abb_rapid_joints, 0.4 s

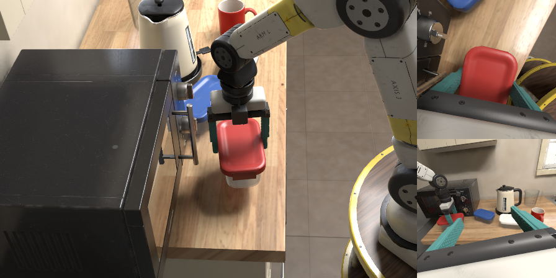R joints 27 -17 -5 144 79 69 43, 437 -113 311, 63 75 -23, 78 -62 13, 110. L joints 21 8 4 122 -11 46 135, 461 288 88, 3 -2 -100, -59 -81 0, 97. Camera -299 918 1016, 60 -43 -68, -63 -77 -7
T_ROB_R: MoveAbsJ [26.6,-16.5,-4.8,143.7,78.7,69.1,42.9], vmax, fine, tool0;
T_ROB_R: g_MoveTo 110.0;
T_ROB_L: MoveAbsJ [20.6,8.5,4.4,122.2,-10.9,45.6,134.7], vmax, fine, tool0;
T_ROB_L: g_MoveTo 97.1;

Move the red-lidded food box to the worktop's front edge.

T_ROB_R: MoveAbsJ [26.5,-16.4,-4.7,143.6,78.8,69.0,42.9], vmax, fine, tool0;
T_ROB_L: MoveAbsJ [22.6,1.9,2.8,132.2,-10.4,42.4,123.3], vmax, fine, tool0;
T_ROB_L: g_MoveTo 92.2;
